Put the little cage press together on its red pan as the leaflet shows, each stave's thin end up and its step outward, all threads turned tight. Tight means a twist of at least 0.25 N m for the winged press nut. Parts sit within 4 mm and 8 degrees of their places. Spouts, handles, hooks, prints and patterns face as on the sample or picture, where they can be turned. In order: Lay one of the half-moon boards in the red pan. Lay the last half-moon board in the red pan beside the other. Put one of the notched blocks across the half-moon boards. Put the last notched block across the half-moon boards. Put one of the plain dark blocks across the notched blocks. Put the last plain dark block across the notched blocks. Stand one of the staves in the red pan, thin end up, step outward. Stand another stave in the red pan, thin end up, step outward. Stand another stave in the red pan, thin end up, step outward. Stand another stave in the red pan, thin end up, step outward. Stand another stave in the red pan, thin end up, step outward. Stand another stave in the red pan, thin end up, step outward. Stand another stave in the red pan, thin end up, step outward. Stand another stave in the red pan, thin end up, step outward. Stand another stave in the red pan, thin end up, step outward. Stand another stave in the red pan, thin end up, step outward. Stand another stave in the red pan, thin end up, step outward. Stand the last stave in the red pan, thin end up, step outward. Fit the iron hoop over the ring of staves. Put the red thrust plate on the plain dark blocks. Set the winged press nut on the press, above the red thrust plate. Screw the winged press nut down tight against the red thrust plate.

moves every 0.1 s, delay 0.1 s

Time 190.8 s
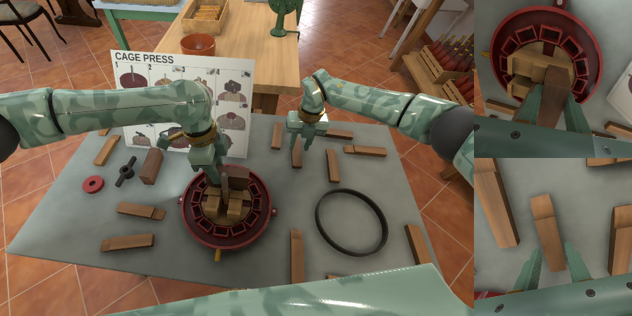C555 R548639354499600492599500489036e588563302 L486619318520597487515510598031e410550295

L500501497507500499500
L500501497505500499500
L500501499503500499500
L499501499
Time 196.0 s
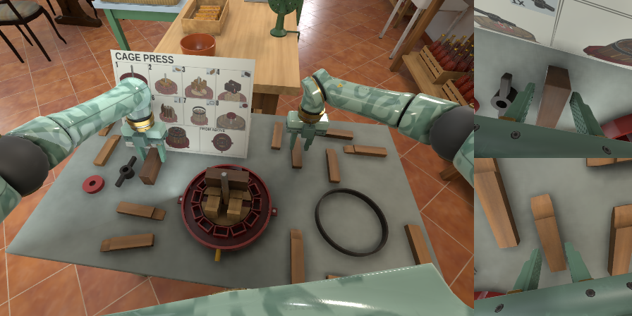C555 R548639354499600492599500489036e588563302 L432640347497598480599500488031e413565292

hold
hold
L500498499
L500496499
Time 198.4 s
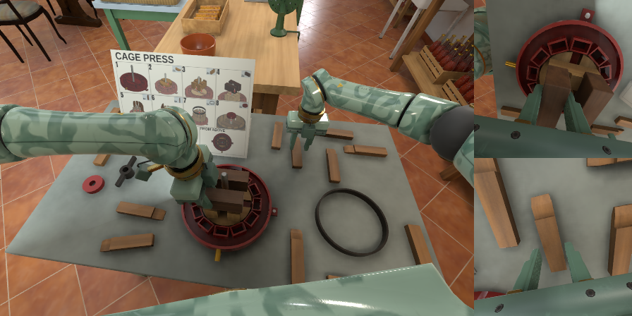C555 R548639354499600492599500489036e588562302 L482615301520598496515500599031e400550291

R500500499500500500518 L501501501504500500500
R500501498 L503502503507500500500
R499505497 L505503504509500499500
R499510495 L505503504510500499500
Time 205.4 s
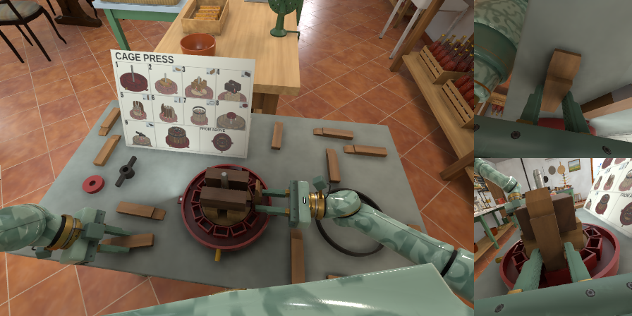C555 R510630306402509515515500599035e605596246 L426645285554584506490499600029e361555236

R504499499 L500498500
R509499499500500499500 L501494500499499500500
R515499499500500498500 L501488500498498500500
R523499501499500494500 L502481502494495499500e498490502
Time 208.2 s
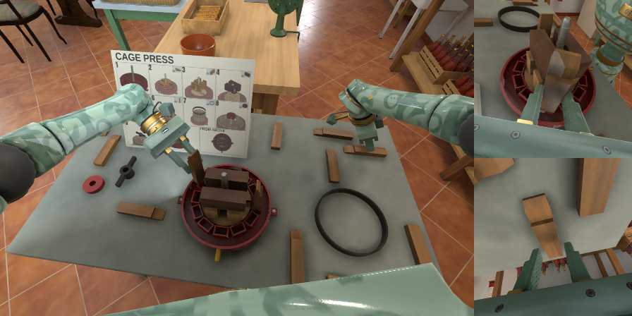C555 R608639357554584492515500599035e596559299 L471618324565554448438500422029e408565290

hold
hold
R500500499500500500519 L503500497
R500501499 L506502496
R500505498e498499502 L507505495e502509497
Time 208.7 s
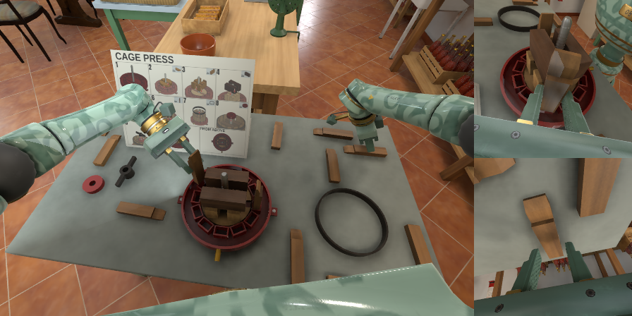C555 R608639357554584492515500599052e596559299 L472618324565555448438500422029e408566290

R500510498500499500500e496500502 L505508496e504512496
R500512498e495502502 L503512498e507513496
R500512498e494504501 L501516499e510513496
R500508499e495503502 L500517499e511513497
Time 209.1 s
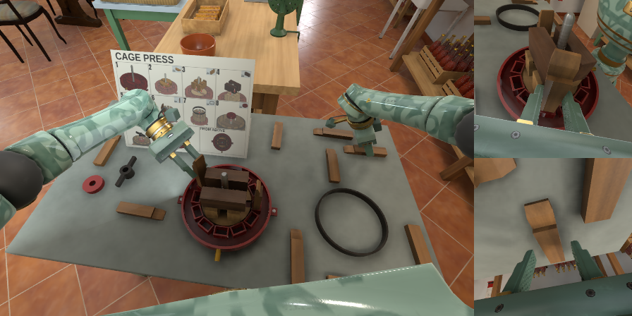C555 R608642356554584492514500599054e595560300 L474621323566554447438500422029e410570288

R500505500e496501502 L500513500e509510498
L500507500
L500503499
hold
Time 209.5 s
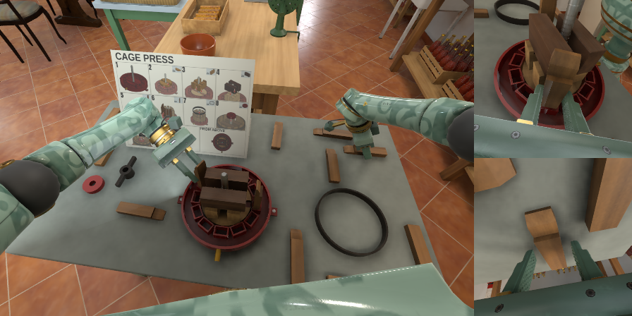C555 R608645356554584492514500599054e593560301 L474627323565554447437500422029e414574287

hold
R500500499500500500460 L500500500500500500510
R500500500500500500460 L500500500500500500506
R500499500500500500460
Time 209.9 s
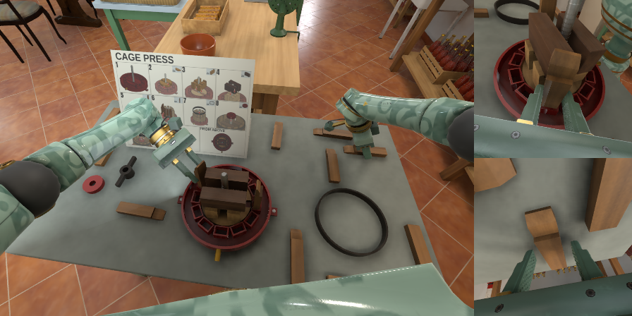C555 R608645356554584492514500599052e593560301 L474627323566554448438500422034e414574287

R500499500500500500471 L500499499
hold
R500498499 L498498501
R499496499 L497497503
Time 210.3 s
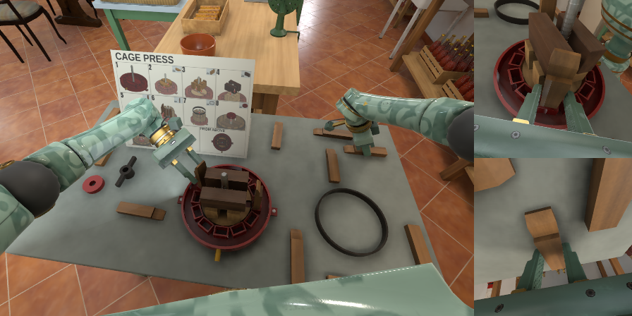C555 R608645356554584492514500599029e593560301 L474627323566554448438500422035e413574287

R499491499499499502500 L493493505e502500500
R498485498498499504500 L488490507501500501500
R491477494496498511500 L480488509503500504500e493497500
R483472490494496518500 L473485511506500507500
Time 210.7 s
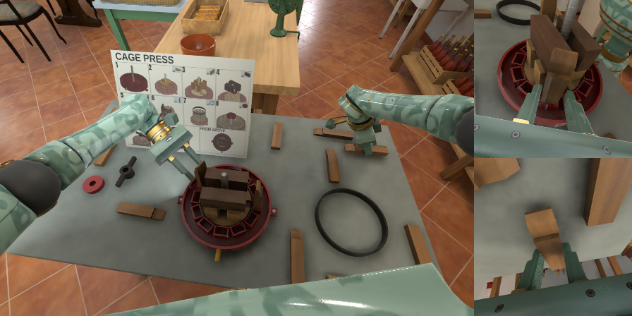C555 R607642356552585492513502599029e596558300 L471625325565555448438500422035e414573287

R473471483492494527500 L463483510509500512500
R464472478491493533500 L453480509513500516500
R457475474491492536500 L445478507515501519500
R453478472492492537500 L440477506516501521500
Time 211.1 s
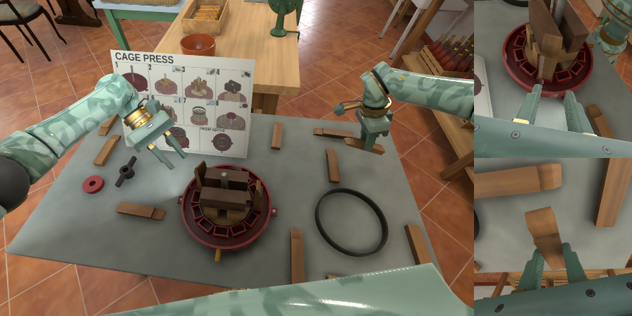C555 R597631350521597486503514599029e607550294 L456618330556570456438500422035e403568286

R450481470493491538500 L440478505517501522500
R448482469494491538500 L444480504516500521500
R449483470496492537500 L458485503513500516500
R451485472497494535500 L472490502509501511500
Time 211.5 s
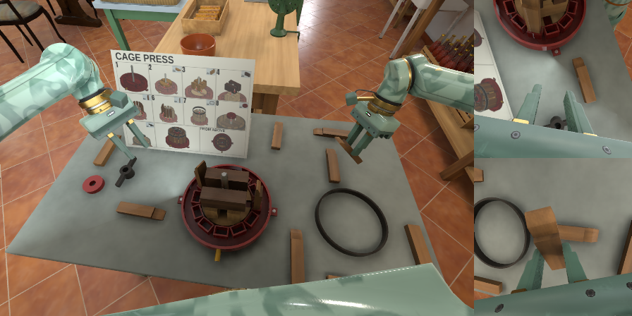C555 R577622339473594477482519597029e615550286 L432610333531592476437501422035e386557279

R463490478498496527500 L487495501504501506500
R475494485498497518500
R487497492499498510500
hold
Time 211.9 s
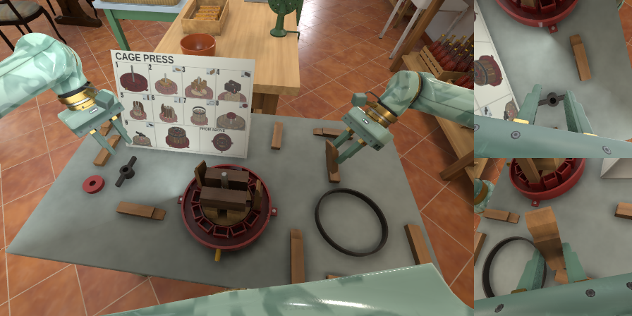C555 R561618330442577472469512595029e618553281 L425607333521596483436501423035e382555277

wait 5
R500500499
hold
hold
hold
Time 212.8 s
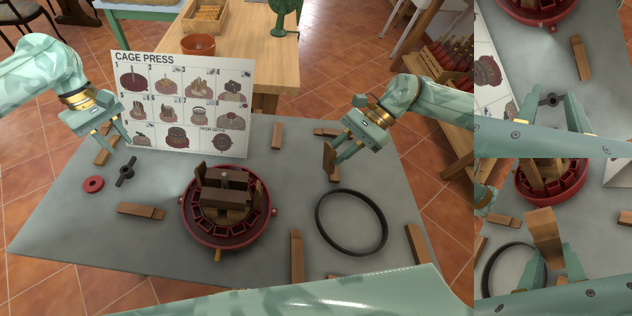C555 R560618329440574471468511594029e618554281 L425607333521596483436500423035e382555277

B500499503
B498497514
B496494529
B494490544
B493487555
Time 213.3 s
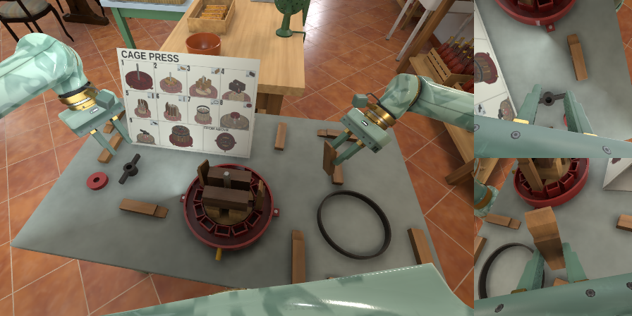C555 R560618329440574471468511594029e618554280 L425607333521596483436500423035e382555277

B492484565
B491483573
B491482577
B491482577
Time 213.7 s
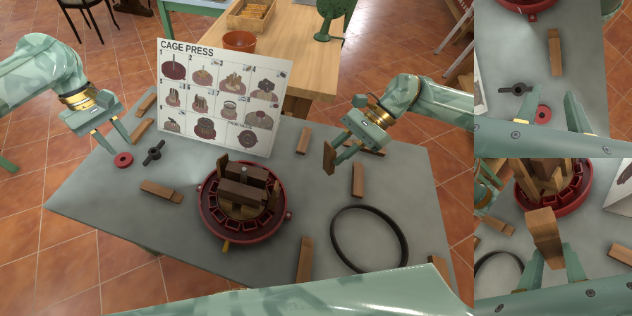C555 R560618329440574471468511594029e617554284 L425607333521596483436500423035e382555273

B491483573
B491484567
B493487556
B495490544
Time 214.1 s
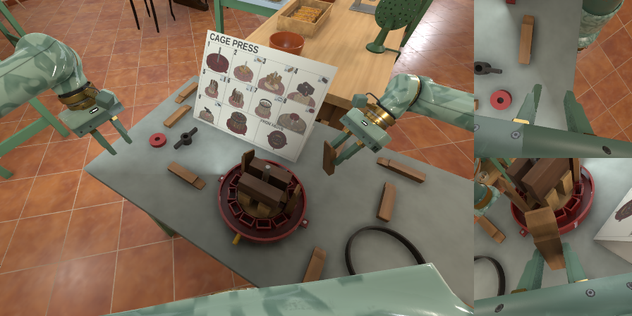C555 R560618329440574471468511594029e617554283 L425607333521596483436501423035e382555274

B496494529
B498497514
hold
hold
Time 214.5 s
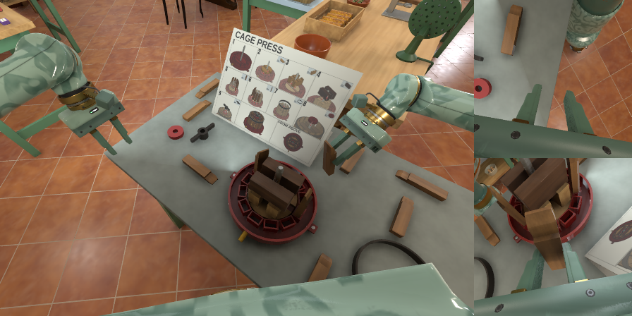C555 R560618329440574471468511594029e618554281 L425607333521596483436501423035e382555277

hold
hold
hold
R491499495500499506500
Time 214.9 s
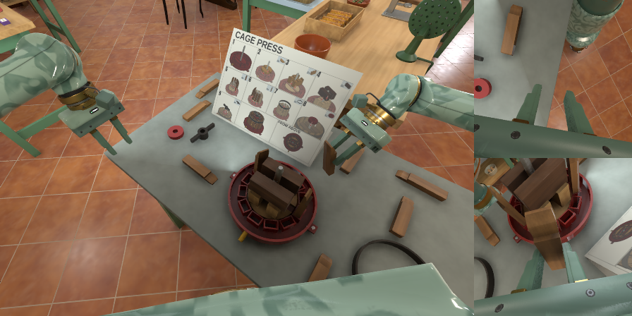C555 R560618329440574471468511594029e618554281 L425607333521596483436500423035e382555277

R481498490500498512500
R470499485500498517500
R466499483500498519500
R472501486501499515500
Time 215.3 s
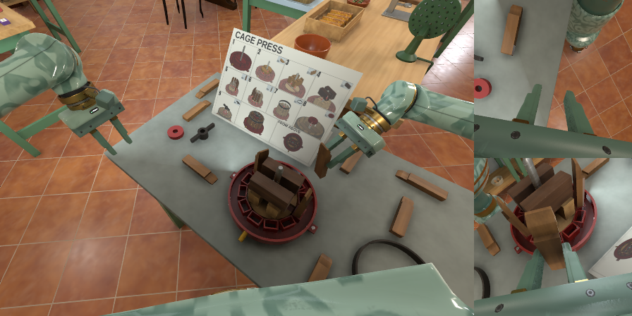C555 R553617326430565470465506594029e618557280 L425607333521596483436500423035e382555277

R483502492501499509500
R493501497
R498501498
hold
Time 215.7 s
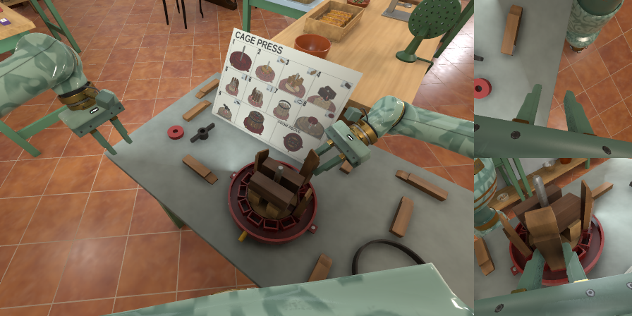C555 R545618322422554469463499593029e617561279 L425607333521596483436500423035e382555277

hold
R498500498
R495501497499500499500
R493503496
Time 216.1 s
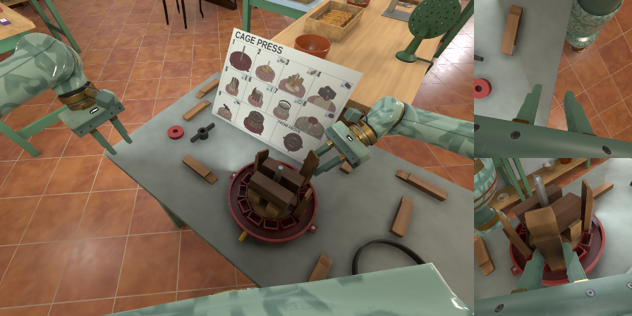C555 R544618322422554469463500593029e617561278 L425607333521596483436500423035e382555277

R493505496
R495508497
R498510498
R500513499
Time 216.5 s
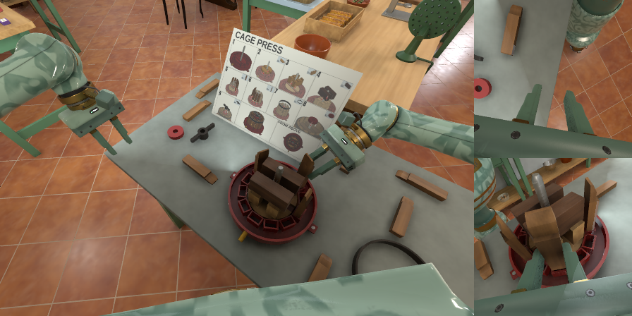C555 R542621320422555469463501593029e616563279 L425607333521596483436500423035e382555277

R500517499
R500514500
R500510500
R500505499
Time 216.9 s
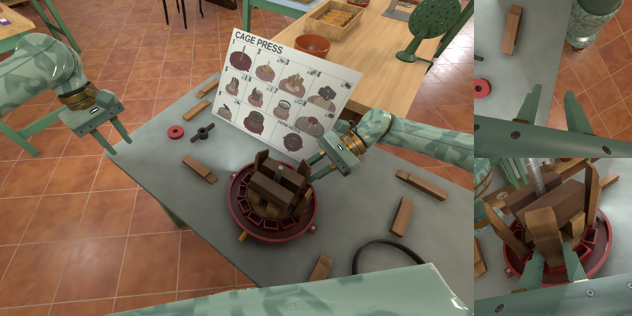C555 R542626320422555469463501593029e614565279 L425607333521596483436500423035e382555277

hold
hold
R500502499500500499510
R500502499500500499506
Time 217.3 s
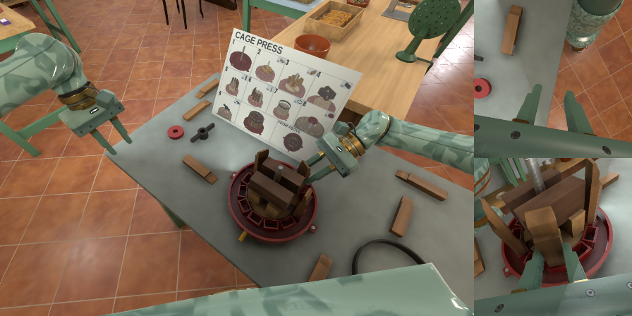C555 R542627320422554469463500593029e614565280 L425607333521596483436500423035e382555277

hold
hold
hold
R502498500
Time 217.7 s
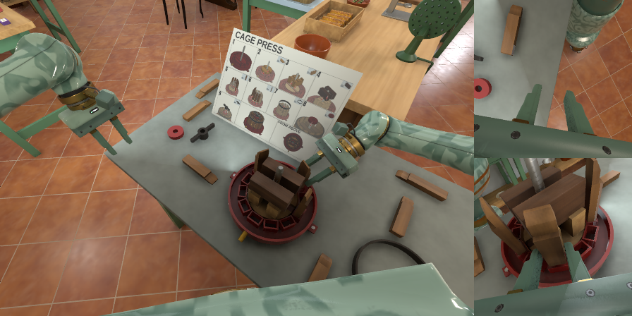C555 R542628320422555469463501593035e614566280 L425607333521596483436500423035e382555277

R504496501
R508493503
R513490504
R517488500
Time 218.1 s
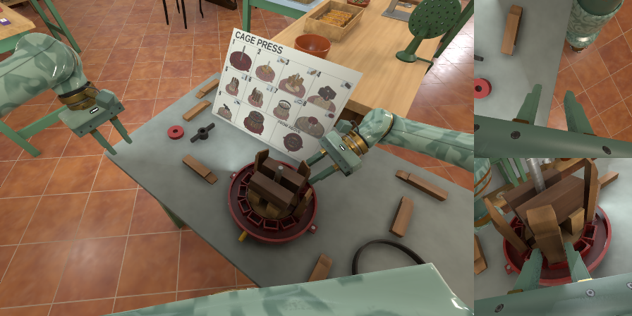C555 R544626321423555469463501593035e615565279 L425607333521596483436500423035e382555277

R519486491500498500500
R516489473500494500500
R512494457500490499500
R506501444500485499500
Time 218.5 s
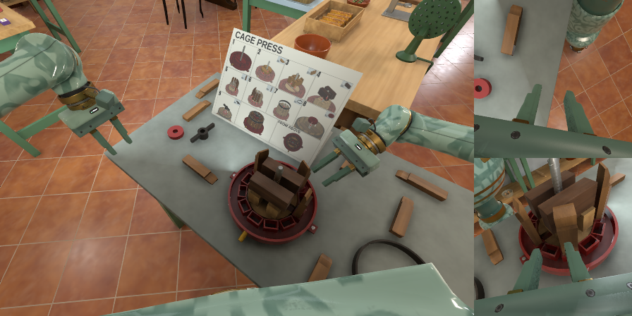C555 R551622314424555465459501591035e619560275 L425607333521596483436500423035e382555277

R501506437499481500500
R497511434498479501500
R495515434498479502500
R493519440498482503500
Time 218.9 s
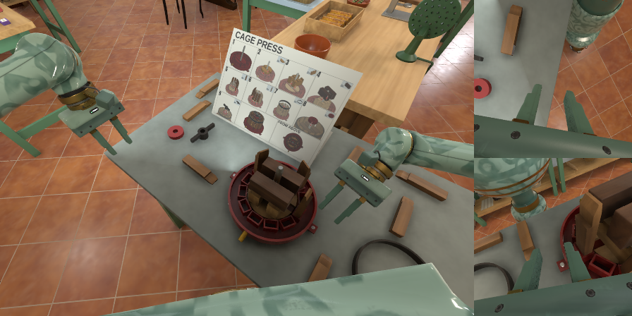C555 R550625286437554444434501575035e624558268 L425607333521596483436500423035e382555277

R493522446497484503500e496511501
R494524458497489502500
R496523471499493502500
R498518483
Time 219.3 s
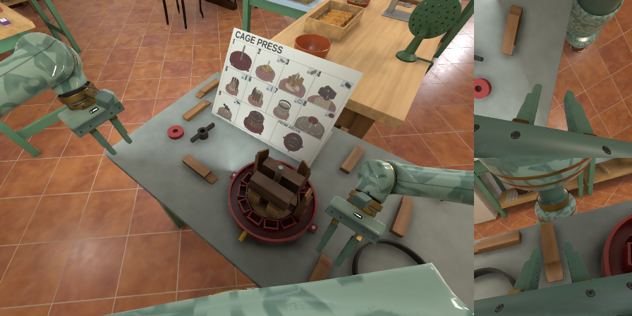C555 R548633269445550433423501564035e622562268 L425607333521596483436500423035e382555277

R499512492500499500500
R500506497
hold
hold
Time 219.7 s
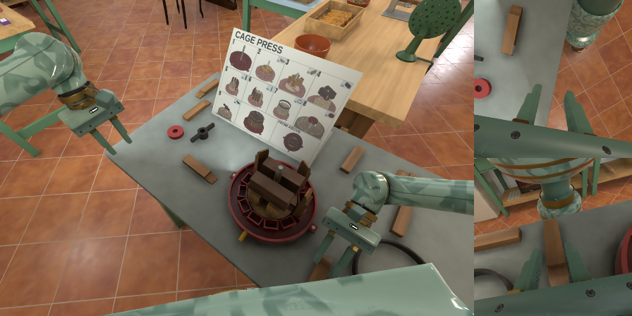C555 R547638265446550432422500562035e621565268 L425607333521596483436500423035e382555277

hold
R499501499500500500519
R499503499
R499508499
R499513498
R499512498
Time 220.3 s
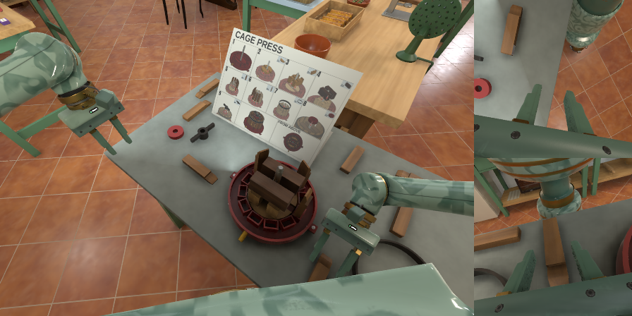C555 R547639265446550432422500562054e621566268 L425607333521596483436500423035e382555277

R500509499
hold
hold
R500500500
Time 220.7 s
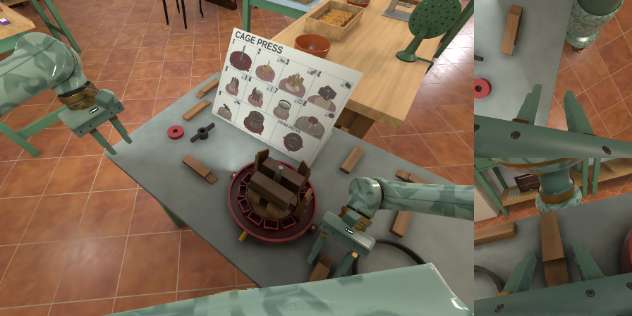C555 R547643265446550432422500562054e619568269 L425607333521596483436500423035e382555277

hold
R500500500500500500460
R500500500500500500460
R500500499500500500464
hold
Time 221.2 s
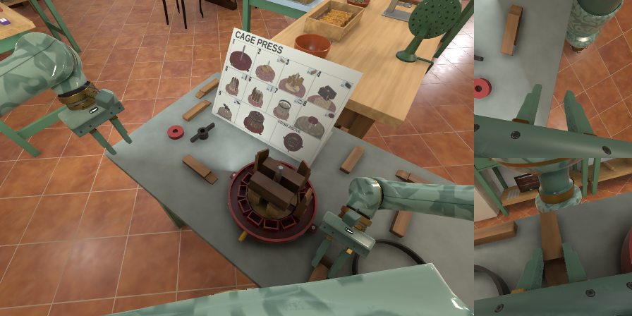C555 R547643265446550432422500562029e619568269 L425607333521596483436500423035e382555277

hold
R500498500
R500496500
R500490500
R500483500500501499500
R501471503498503495500
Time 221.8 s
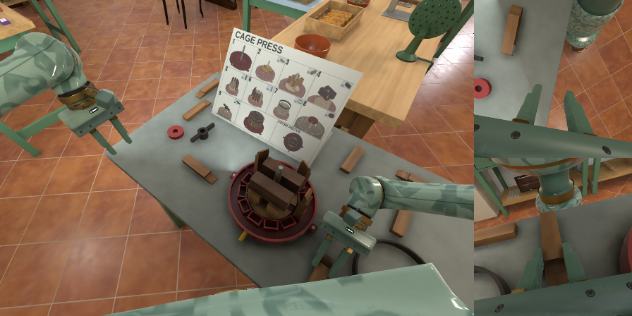C555 R547642265446550432422500562029e620567269 L425607333521596483436500423035e382555277

R502460506496507490500
R504452512493512483500
R505449517491516478500
R508447522489520474500
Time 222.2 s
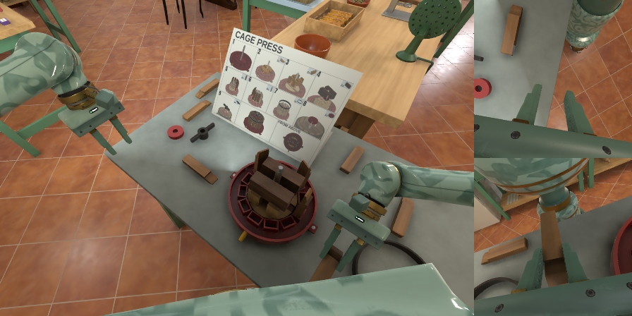C555 R548627268447554435429514569029e625558266 L425607333521596483436500423035e382555277

R509450523489522472500
R511453524489523472500
R512455525489525472500
R512457526489526473500
